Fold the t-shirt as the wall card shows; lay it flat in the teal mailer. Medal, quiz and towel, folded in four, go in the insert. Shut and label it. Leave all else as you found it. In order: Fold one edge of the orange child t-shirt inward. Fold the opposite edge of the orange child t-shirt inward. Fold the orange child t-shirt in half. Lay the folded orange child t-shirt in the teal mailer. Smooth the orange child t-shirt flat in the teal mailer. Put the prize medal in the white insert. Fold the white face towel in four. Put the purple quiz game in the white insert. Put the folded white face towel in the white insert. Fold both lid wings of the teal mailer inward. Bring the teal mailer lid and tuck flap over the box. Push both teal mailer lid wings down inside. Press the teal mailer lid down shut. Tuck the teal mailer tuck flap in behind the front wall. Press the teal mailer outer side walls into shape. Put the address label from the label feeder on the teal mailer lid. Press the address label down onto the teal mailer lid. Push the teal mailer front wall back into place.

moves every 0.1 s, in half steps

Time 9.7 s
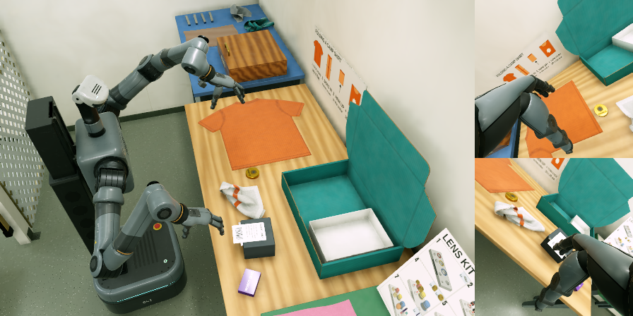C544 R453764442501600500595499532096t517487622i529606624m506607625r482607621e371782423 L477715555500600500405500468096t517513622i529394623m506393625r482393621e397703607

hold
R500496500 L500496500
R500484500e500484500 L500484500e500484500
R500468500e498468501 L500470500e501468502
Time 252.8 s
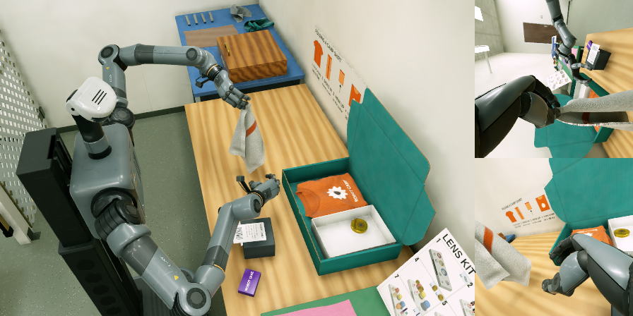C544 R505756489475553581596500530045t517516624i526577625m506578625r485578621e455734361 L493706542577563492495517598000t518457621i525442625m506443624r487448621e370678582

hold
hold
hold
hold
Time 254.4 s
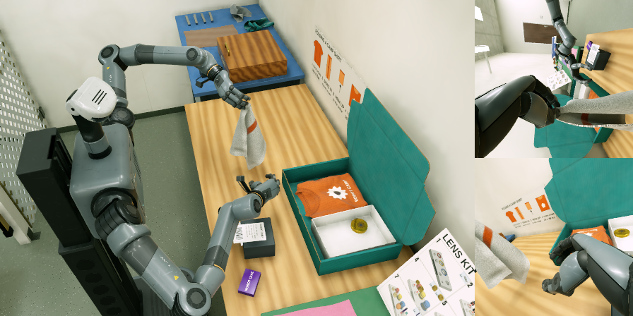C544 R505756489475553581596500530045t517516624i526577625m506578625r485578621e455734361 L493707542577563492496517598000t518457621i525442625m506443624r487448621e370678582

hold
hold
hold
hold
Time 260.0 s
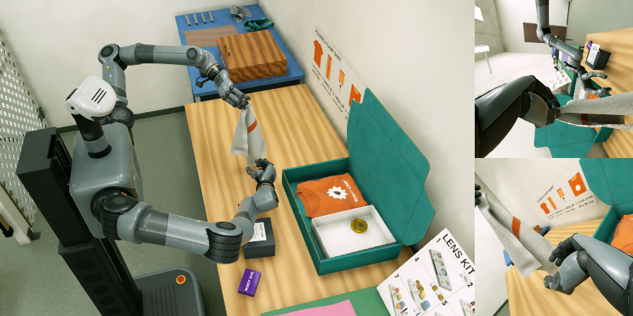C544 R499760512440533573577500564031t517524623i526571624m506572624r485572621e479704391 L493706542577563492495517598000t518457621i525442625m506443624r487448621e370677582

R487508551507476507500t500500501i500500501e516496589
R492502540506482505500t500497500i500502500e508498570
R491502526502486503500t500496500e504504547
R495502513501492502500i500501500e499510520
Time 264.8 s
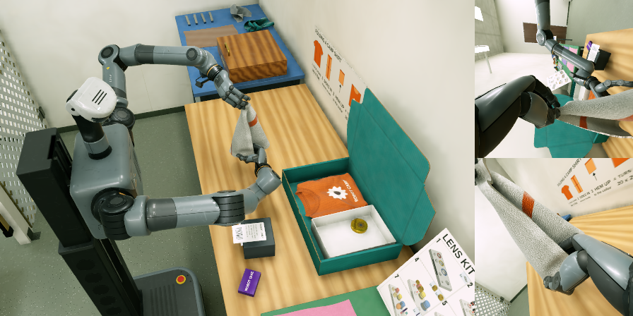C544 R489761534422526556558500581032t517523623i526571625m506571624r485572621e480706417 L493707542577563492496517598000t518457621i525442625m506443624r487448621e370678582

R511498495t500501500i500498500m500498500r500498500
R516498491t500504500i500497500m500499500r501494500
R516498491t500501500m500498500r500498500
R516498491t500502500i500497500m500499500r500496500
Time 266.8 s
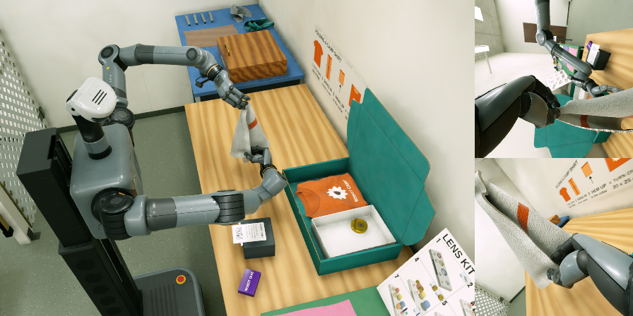C544 R494760532422526556558500581004t517538622i524558624m506560624r486559621e480706418 L493707542577563492496517598000t518457621i525442625m506443624r487448621e370678582

Rt501511496i499494498m500498499r500497500
Rt502515494i499492497m500497498
Rt502515494i499491497m500496498
Rt503521490i499487495m500494498
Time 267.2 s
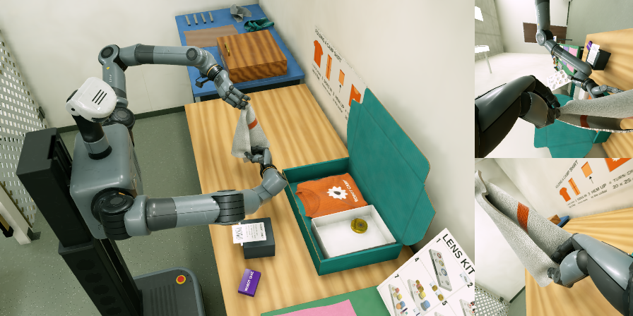C544 R494760532422526556558500581000t517541621i524557624m506558623r487556621e480706418 L493707542577563492496517598000t518457621i525442625m506443624r487448621e370678582

Rt503522489i499486494
Rt503523489r500499500
Ri499485494m500495498
Rm500494498r500499500
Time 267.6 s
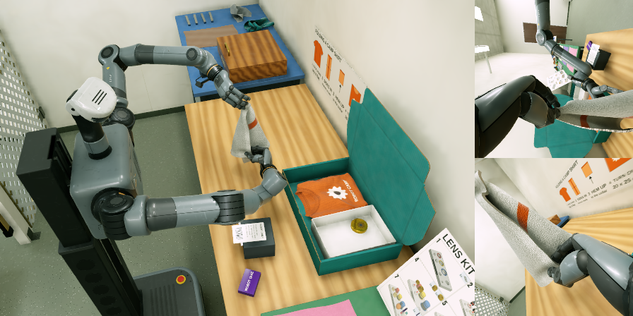C544 R494760532422526556558500581000t517542621i524557624m506558623r487555621e480706418 L493707542577563492496517598000t518457621i525442625m506443624r487448621e370678582

Rt503523489r500499500
Ri499484494r500499500
Rm500494498r500499500
Rr500499500
Rt503524488i499484493m500493497r500499500
Ri499483493
hold
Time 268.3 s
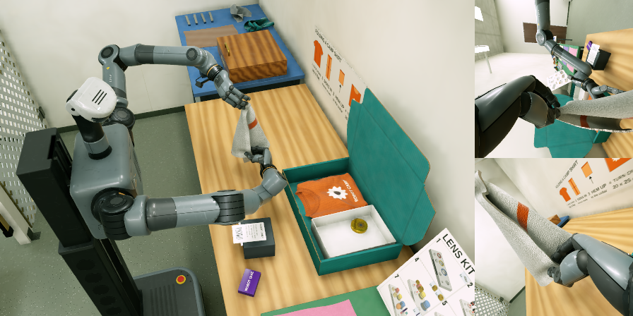C544 R494760532422526556558500581000t517542621i524557624m506557623r487553621e480706418 L493707542577563492496517598000t518457621i525441625m506443624r487448621e370678582

hold
hold
R499496496498502497500 L500500500498496501500
R501492487494504495500r500499500 L500502500495492503500
R503486480487506489500 L498502501492486506500
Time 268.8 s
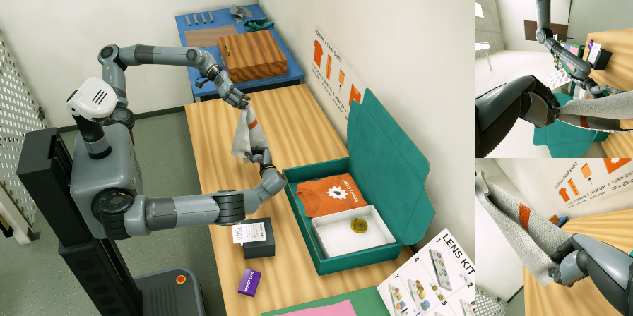C544 R494760531423529557560501580000t517542622i524556624m506557623r487553621e480704415 L493707542576564493493519598000t518457621i525442625m506443624r487448621e369678581

R504480475482508486500 L498504501491478509500
R505476469480510482500e499438464 L498506501489474513500
R504476468478512479500e495436462 L500508503488472514500
R504474468475512479500 L501508504485470513500
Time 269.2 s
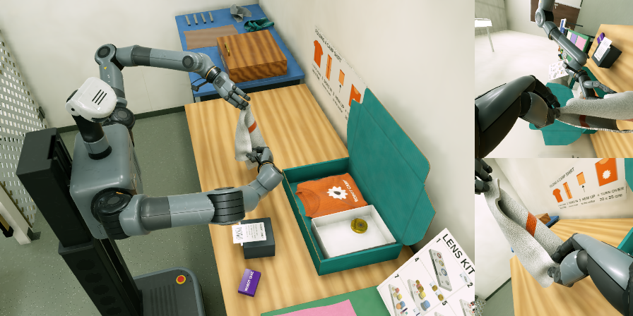C544 R495756525433547557566504575000t517542621i524556624m506557623r487552621e480692407 L492708543571570501473526593000t518457621i525442625m506443624r487448621e367676580

R505472469475512479500 L501508504485470513500
R505472469476512480500 L501510504486470515500
R505474469476512480500 L500510503486470515500
R505472472475512479500 L500510503485470513500
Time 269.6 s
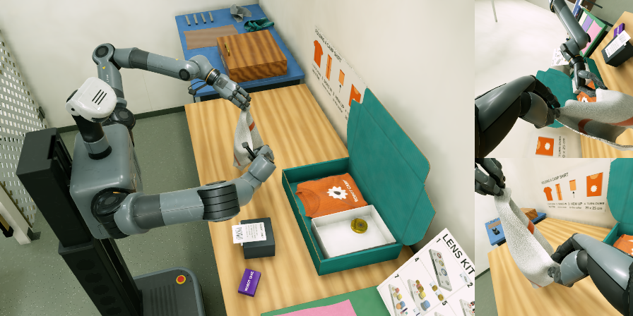C544 R497751518445564554573506568000t517542621i524556624m506557623r487552621e477678401 L492711544563577507453531583000t518457621i524442625m506443624r487448621e365675579

R504472475475512479500 L501510504485470513500t503476488
R504472478475510479500 L501510504485470513500
R504472478475510479500 L501512504485470513500
R502470479475512479500 L502512506485468513500
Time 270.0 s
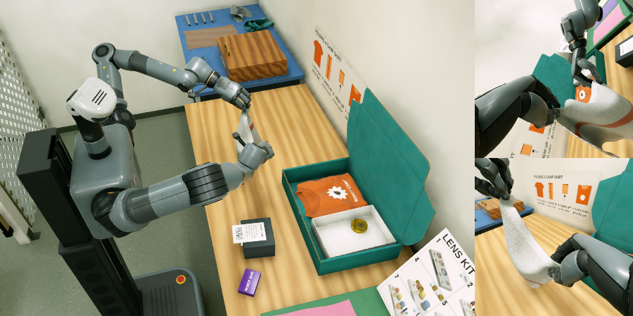C544 R499745512464583543580505559000t516542621i524556624m506557623r487552621e470662402 L492714545551585511431534564000t517457622i524442625m506443624r487448621e365674579

R502470479478512479500 L502512506485470513500
R502470479478512479500e449432531 L499514506485470513500
R503470480475512479500e447436535 L501514504488470514500
R503468480475512479500e447446533 L502514506486470515500
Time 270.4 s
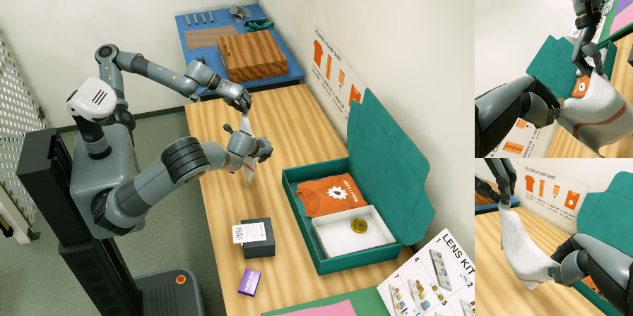C544 R500739507482594530586500550000t516542621i524556624m506557624r487552621e459648408 L492717546539591512415531542000t517457622i524443625m506443624r487448621e368677581

R502470482475512479500e454456528 L500516507485470513500
R503470483475512479500e463466524 L500518507485470513500
R501470484475512479500e471476518 L501518504486470515500
R501470484475512479500e477484516 L503518505486470515500e524520510
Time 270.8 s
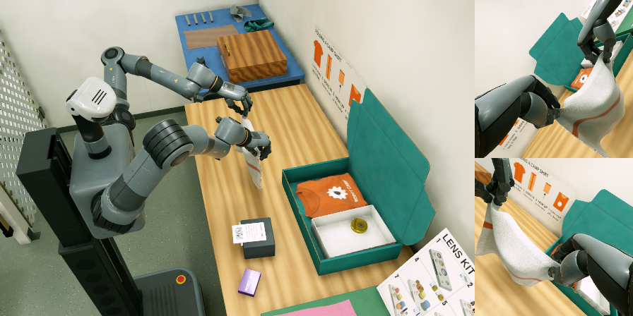C544 R502733502500599513590494542000t516542621i524557624m506557624r487552621e451640412 L492721547527596508405525518000t516457622i524443624m506443624r487448621e372681583

R502470486476512480500e483488514 L502518506486472512500m500508497e522516507
R502472489477512482500e493494510 L502516506488474511500e519516506
R500476490481510484500e499500508 L499518506491478511500
R500484493487506489500e497500510 L500510503493486507500i499517493
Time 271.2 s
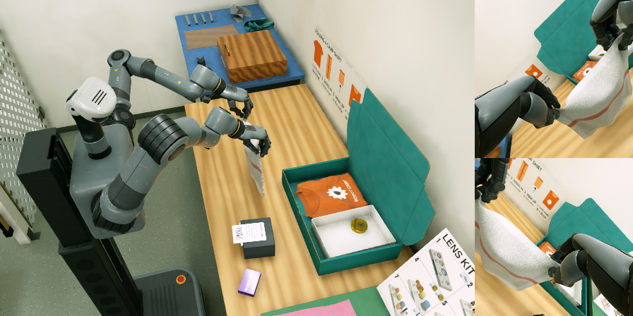C544 R502727499515599496593488536000t516543621i524557624m506558624r487552621e449638414 L492725549517599503401517497000t516457622i524443624m506443624r487448621e376685585

R502490496491504494500 L501506502496490505500
R500494497495502496500 L500502500
L500500500498498501500m500509496
hold
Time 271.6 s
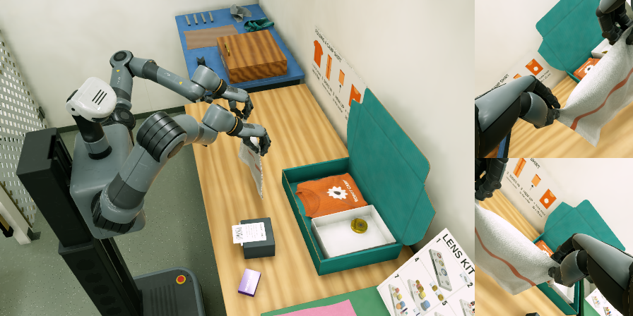C544 R503725498518598492593486535000t516543621i524557624m506558624r487552621e447638415 L492726549514599502401514492000t516457622i524443624m506443624r487448621e378686585

hold
hold
hold
hold
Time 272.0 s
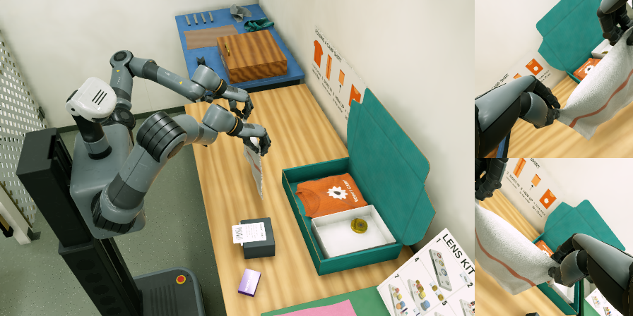C544 R503725498518598492593486535000t516543621i524557624m506558624r487552621e448638415 L492726549514599501401514492000t516457622i524443624m506443624r487448621e378686585

hold
hold
hold
hold
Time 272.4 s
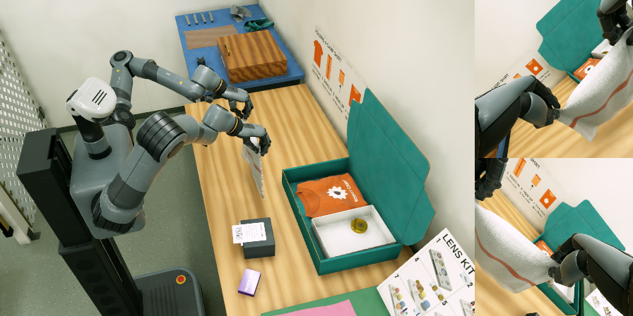C544 R503725498518598492593486535000t516543621i524557624m506558624r487552621e448638415 L492726549514599501401514492000t516457622i524443624m506443624r487448621e378686585

hold
hold
hold
hold
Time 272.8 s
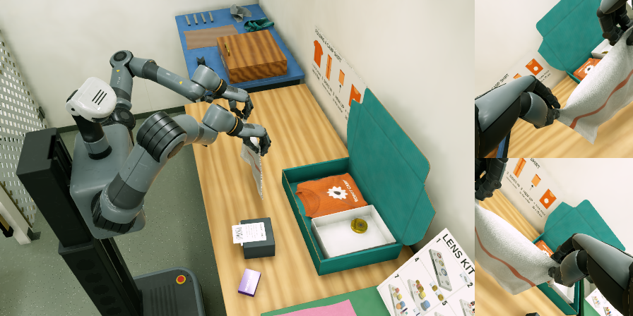C544 R503725498518598492593486535000t516543621i524557624m506558624r487552621e448638415 L492726549514599501401514492000t516457622i524443624m506443624r487448621e378686585

hold
hold
hold
hold
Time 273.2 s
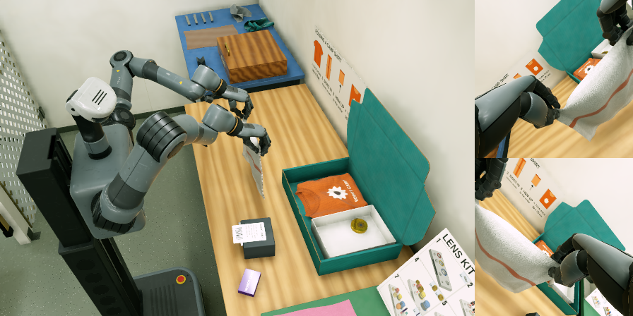C544 R503725498518598492593486535000t516543621i524557624m506558624r487552621e448638415 L492726549514599501401514492000t516457622i524443624m506443624r487448621e378686585

hold
hold
hold
hold
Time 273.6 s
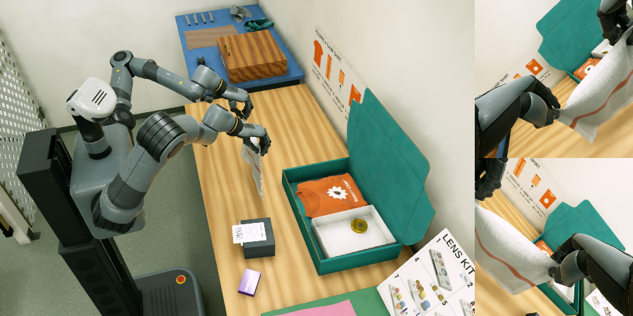C544 R503725498518598492593486535000t516543621i524557624m506558624r487552621e448638415 L492726549514599501401514492000t516457622i524443624m506443624r487448621e378686585

hold
hold
hold
hold
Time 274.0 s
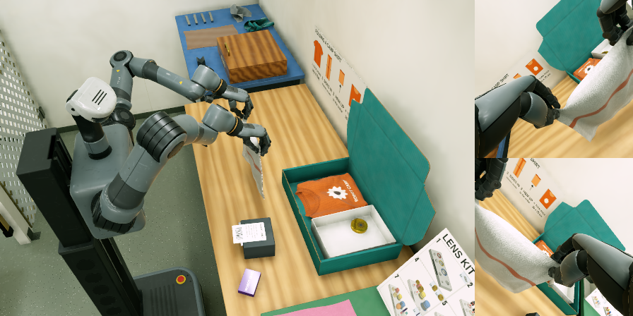C544 R503725498518598492593486535000t516543621i524557624m506558624r487552621e448638415 L492726549514599501401514492000t516457622i524443624m506443624r487448621e378686585

hold
hold
hold
hold
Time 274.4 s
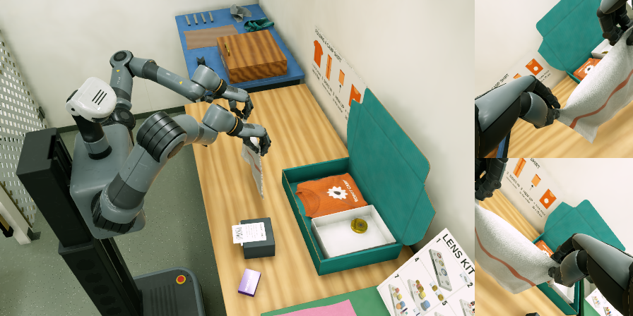C544 R503725498518598492593486535000t516543621i524557624m506558624r487552621e448638415 L492726549514599501401514492000t516457622i524443624m506443624r487448621e378686585

hold
hold
hold
R508500504 L508500504
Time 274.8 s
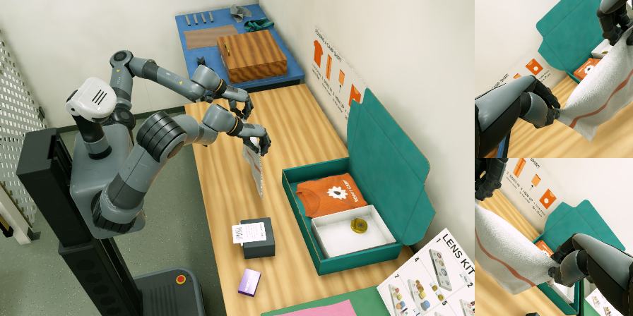C544 R503725498518598492593486535000t516543621i524557624m506558624r487552621e448638415 L492726549514599501401514492000t516457622i524443624m506443624r487448621e378686585

R517500510500502500500 L517502510
R530504518500504503500 L527504518500498503500
R539508524498504504500 L536508523501496504500
R542514524497502507500 L541514527499496506500
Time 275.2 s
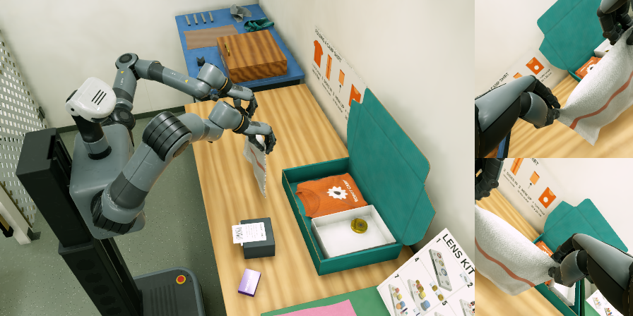C544 R509726501516598491594488533000t516543621i524557624m506558624r487552621e451641420 L497727552512599501401513491000t516457622i524443624m506443624r487448621e383690586

R540520525497502507500 L540518528500498507500
R532524524499502506500e519526533 L531522527500498507500
R524528520499502508500e518526532 L523528523499498508500
R517536517497500510500 L515538521500500510500
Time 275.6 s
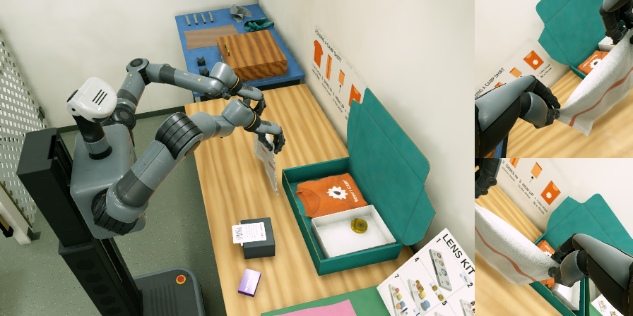C544 R516732507509599489595495532000t516543621i524556624m506558624r487552621e456647426 L504732558506600500401506489000t516457622i524444624m506443624r487448621e391696586

R512546514497500510500 L511544519501500512500
R499544506497500510500 L497542510498500511500
R482534498497500510500 L482534498498500511500
R461526493497500510500 L461526493501500509500
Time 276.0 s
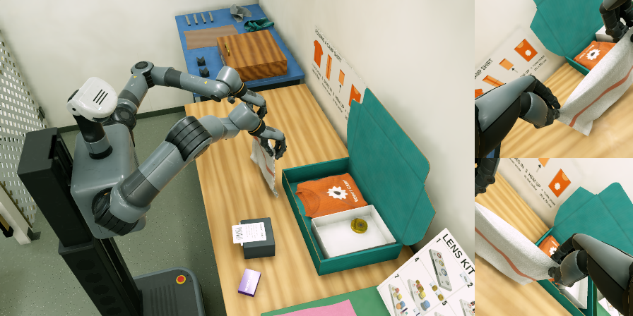C544 R515741508502599486595503532000t516543621i524556624m506558624r487552621e460652430 L504741560497600499401497489000t516457622i524444624m506443624r487448621e393699586

R447524488499500508500e492490499 L447524488500500507500
R449524487499500506500 L450526489499498506500
R456528490498500504500 L454530491499500506500
R463532492496500505500 L460532492499500506500
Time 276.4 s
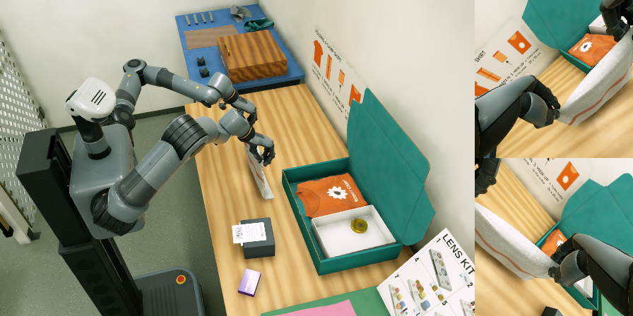C544 R504746506497599485595508532000t516543621i524556624m506558624r487552621e458651429 L493747558493600499401493489000t516457622i524444624m506443624r487448621e386696587

R463534492497500507500 L463532492499500506500
R460534492 L461534491499500506500
R461532491500500503500 L460532492499500506500
R461534491498500504500e495500511 L460532492
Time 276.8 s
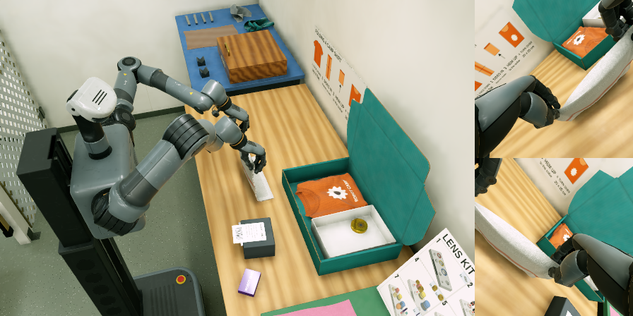C544 R496754504494598483594511532000t516543621i524556624m506558624r487552621e458651430 L484755556489599499401489489000t516457622i524444624m506443624r487448621e380693587

R461534491e495500513 L463534492500500503500
R463536492500500503500e498502511 L463538492501500504500
R465536493e501506512 L465538493
R470534492500500503500e501508512 L470532492t505475488
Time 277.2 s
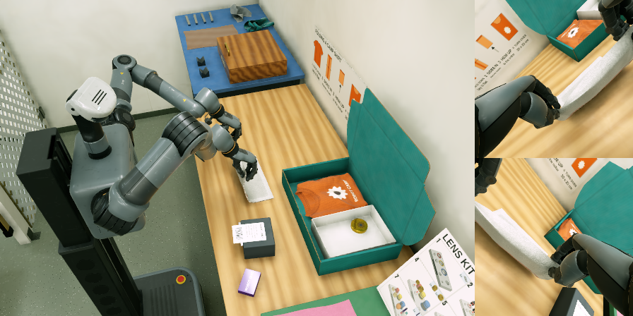C544 R488762502492598483594513532000t516543621i524556624m506558624r487552621e458652433 L476763555487599499401487489000t516457622i524444624m506443624r487448621e376691586

R473528492 L474528494
R479520495 L480520497
R489514498 L489512498
R494506499 L494506499
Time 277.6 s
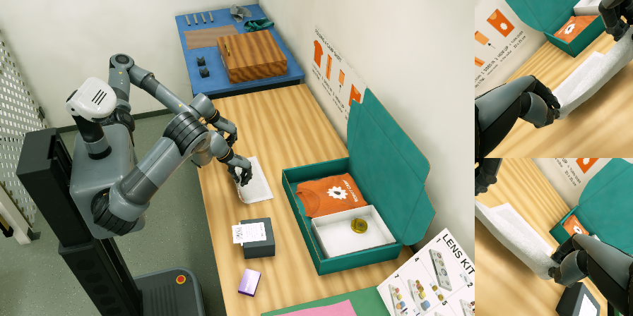C544 R483767501491598483594514532000t516543621i524556624m506558624r487552621e458653435 L472767553487599499401487489000t516457622i524443624m506443624r487448621e373689585

hold
hold
hold
R500500500 L500500500498500501500
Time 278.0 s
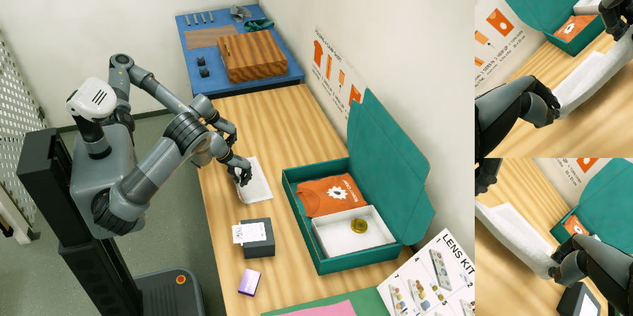C544 R483767501491598483594514532000t516543621i524556624m506558624r487552621e458653435 L472768553487599499401487489000t516457622i524443624m506443624r487448621e373689585

hold
L500500500
hold
hold
R508502501 L507502503501500502500
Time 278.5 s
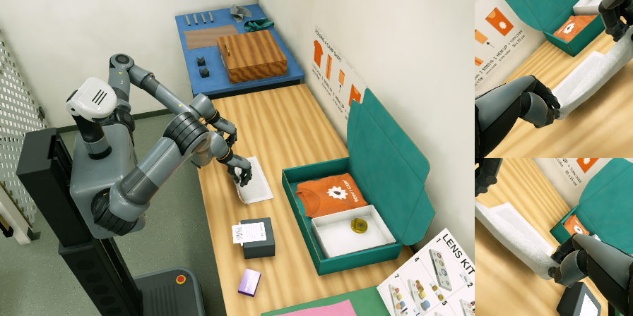C544 R483767501491598483594514532000t516543621i524556624m506558624r487552621e458653435 L472768553487599498401486490000t516457622i524443624m506443624r487448621e373689585

R517504503 L515506504
R528510505500502503500 L528510505500500503500
R537516508 L537516508
R544522510500500503500 L544522510500498503500
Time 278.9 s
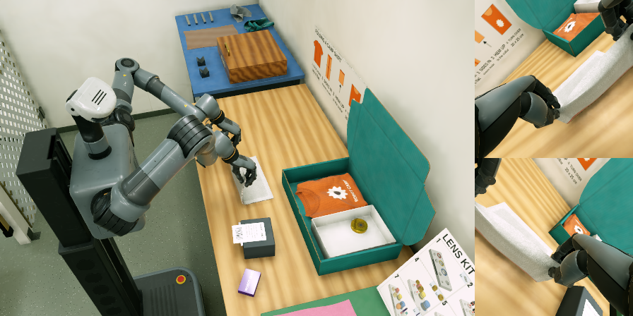C544 R489769503490598483594515531000t516543621i524556624m506558624r487552621e460657436 L477770555485599498402485490000t516457622i524443624m506443624r487448621e378696587

R546524509e515530514 L547526511501498504500e544542503
R546528509498500501500e513530515 L543528509501500504500
R543530509500500503500e516536513 L542528507500500503500
R539532507500500503500 L539534509500500503500
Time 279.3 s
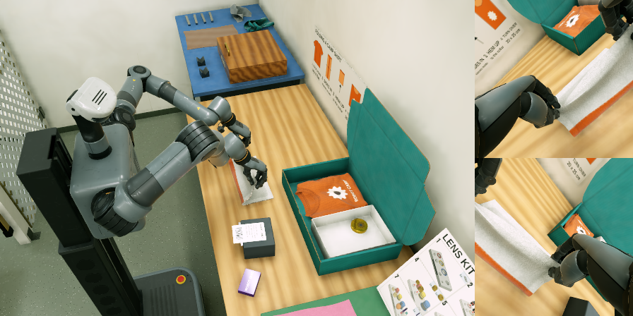C544 R498775505488597482593518531000t516543621i524556624m506558624r487552621e464664438 L487776557481598498402481489000t516457622i524444624m506443624r487448621e388705587

R537536508498500501500 L539536509500500503500
R535540507498500501500 L535540507
R533542506500500503500 L532544507501500502500
R529540506 L527540508
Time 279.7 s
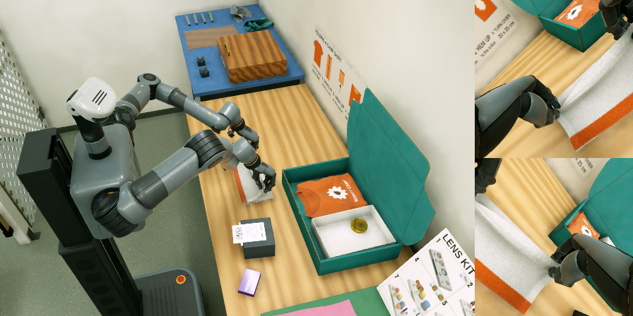C544 R506784507485597480593520531000t516543621i524556624m506558624r487552621e468674441 L494785559479598497403479489000t516457622i524443624m506443624r487448621e396713585

R523536505 L522534507500500500500
R514526502500500500500 L513526505
R508516501 L507516503500500500500
L503506500
